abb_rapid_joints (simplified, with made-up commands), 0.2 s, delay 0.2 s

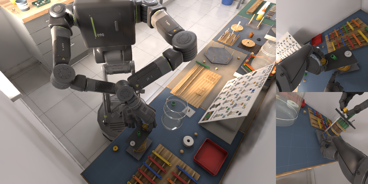R joints 71 1 -120 88 -165 68 -69, 433 97 10, 19 5 -98, 96 21 20, 0, tips 32 78 95, 29 110 121, 6 40 64, -10 37 59, -22 37 54. L joints 92 21 -109 91 63 -95 130, 514 145 170, 0 0 -100, -53 -85 0, 18, tips 13 -30 124, 23 -64 125, 6 -62 124, -9 -41 59, -21 -40 54. Torso joints 374. Base. Camera 865 92 893, -61 4 -79, 9 100 -2
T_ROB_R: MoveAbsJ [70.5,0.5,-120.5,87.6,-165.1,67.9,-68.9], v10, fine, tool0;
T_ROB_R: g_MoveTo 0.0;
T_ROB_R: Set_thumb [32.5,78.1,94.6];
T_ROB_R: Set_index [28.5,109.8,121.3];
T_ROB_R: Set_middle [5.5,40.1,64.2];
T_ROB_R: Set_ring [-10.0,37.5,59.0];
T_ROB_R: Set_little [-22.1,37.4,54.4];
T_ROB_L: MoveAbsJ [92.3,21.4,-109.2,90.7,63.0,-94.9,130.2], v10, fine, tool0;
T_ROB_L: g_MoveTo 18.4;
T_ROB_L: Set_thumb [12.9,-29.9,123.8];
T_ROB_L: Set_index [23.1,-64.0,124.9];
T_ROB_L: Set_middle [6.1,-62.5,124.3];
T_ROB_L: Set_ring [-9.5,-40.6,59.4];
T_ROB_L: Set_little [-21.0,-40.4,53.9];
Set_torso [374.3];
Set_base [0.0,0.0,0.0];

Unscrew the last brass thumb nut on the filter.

T_ROB_R: MoveAbsJ [70.4,0.4,-120.6,87.3,-163.6,67.3,-69.7], v30, fine, tool0;
T_ROB_R: Set_thumb [32.4,78.3,94.4];
T_ROB_R: Set_index [27.6,96.2,125.1];
T_ROB_R: Set_middle [5.5,39.9,65.0];
T_ROB_R: Set_ring [-10.0,37.7,59.1];
T_ROB_R: Set_little [-21.7,37.5,55.2];
T_ROB_L: MoveAbsJ [88.1,10.0,-104.4,62.6,82.1,-110.7,159.2], v600, fine, tool0;
T_ROB_L: g_MoveTo 3.9;
T_ROB_L: Set_thumb [17.3,-44.8,119.5];
T_ROB_L: Set_index [22.1,-58.2,123.0];
T_ROB_L: Set_middle [6.1,-59.4,122.2];
T_ROB_L: Set_ring [-10.0,-41.5,56.2];
T_ROB_L: Set_little [-21.1,-41.3,51.6];
Set_base [-0.1,0.0,0.0];
